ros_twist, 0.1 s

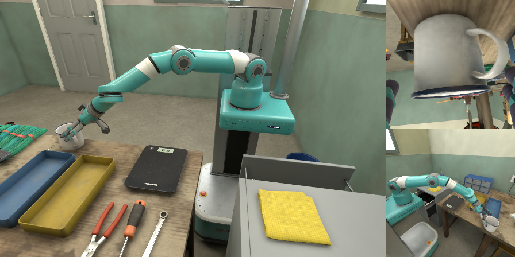R 332 -637 78, 3 -74 -67, 100 -1 6, 99, tips 0 -57 124, 10 56 124, -10 57 125. Camera 947 -92 512, -84 -13 -52, -16 99 2

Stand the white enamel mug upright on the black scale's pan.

twist: {linear: {x: -0.002, y: -0.065, z: -0.047}, angular: {x: -0.26, y: -0.01, z: -0.03}}
gripper: {position: 0.106}
thumb: {thumb_x: 0.000, thumb_y: -0.021, thumb_z: -0.013}
index: {index_x: 0.000, index_y: 0.017, index_z: -0.005}
middle: {middle_x: 0.000, middle_y: 0.015, middle_z: -0.006}
